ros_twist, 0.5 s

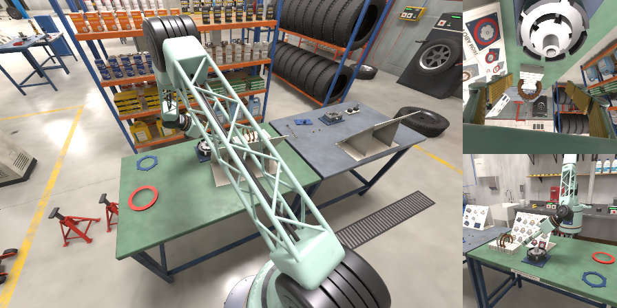R 923 -75 998, 13 -76 -64, 99 11 8, 145. Base. Camera 56 179 1712, 66 -27 -71, -38 -93 0

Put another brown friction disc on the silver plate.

twist: {linear: {x: -0.024, y: -0.223, z: -0.026}, angular: {x: 0.03, y: -0.15, z: -0.16}}
gripper: {position: 0.145}
cmd_vel: {linear: {x: 0.000, y: 0.000}, angular: {z: 0.000}}
